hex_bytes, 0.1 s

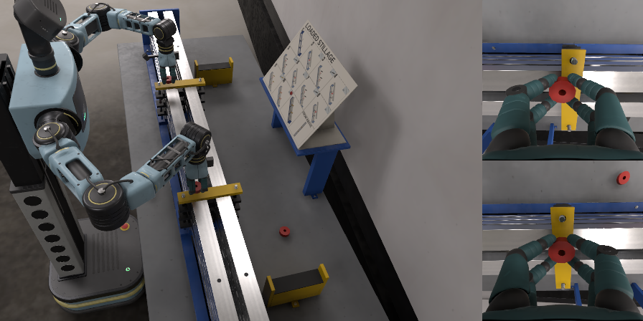R -65 981 775, 0 100 0, -26 0 96, 15, tips 19 -17 130, 19 14 130, -19 13 130, -19 -16 130. L -223 985 1334, 0 100 -1, -26 1 96, 13, tips 19 14 130, 19 -15 130, -19 -15 130, -19 11 129. Base. Camera 1265, 6 74 67, 100 -8 0

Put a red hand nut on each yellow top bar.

800800800800800800FFB8008008008008008008008008008008008007FF813806800800800FFA800800800800800800800800800800800800800800800
